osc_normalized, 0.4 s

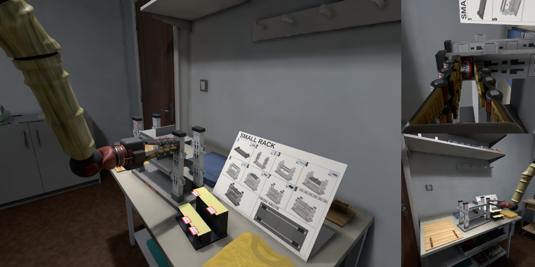R 684 357 259, 99 12 -6, -6 -1 -100, 19. Base. Camera 370 -264 514, 56 78 -29, 82 -58 1

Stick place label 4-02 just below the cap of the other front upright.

[-0.030, -0.004, -0.001, 0.000, 0.000, 0.000, 0.66, 0.000, 0.000, 0.000]
